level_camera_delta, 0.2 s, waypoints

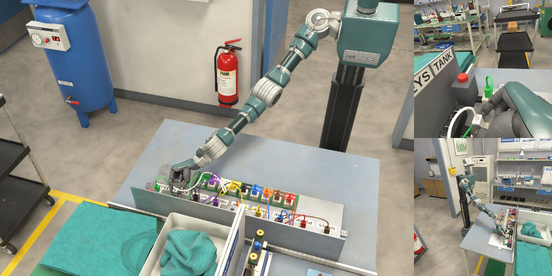R -178 1150 952, -28 73 -63, -92 -1 39, 4, tips 19 33 123, 17 59 126, 7 45 63, -10 43 56, -22 41 51. Base. Camera 2003, -4 68 73, 100 5 0

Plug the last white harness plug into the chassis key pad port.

R505519504503501498496t501536482i507462479m499500500r500500500l500500500 B500500500
